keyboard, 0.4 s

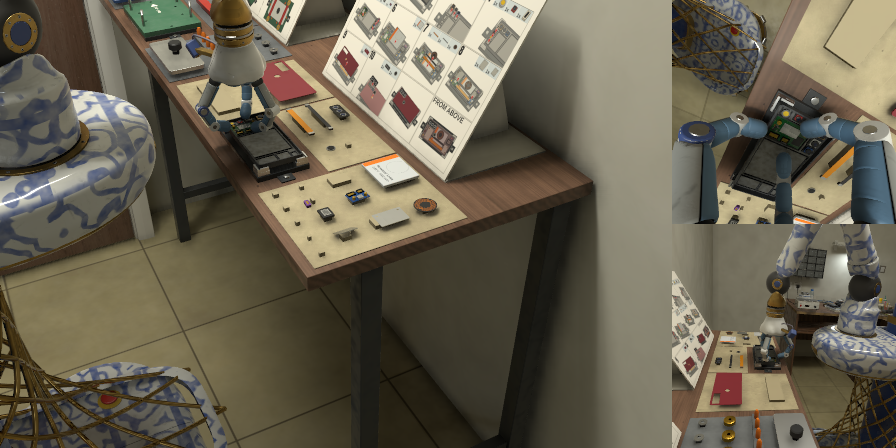R -161 609 1088, 0 100 0, 90 0 44, 40, tips 0 -28 132, 25 14 132, -24 14 132. Base. Camera 1436, -1 60 80, 100 2 0

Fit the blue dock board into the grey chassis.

> d3 r6 s3 q3 z2
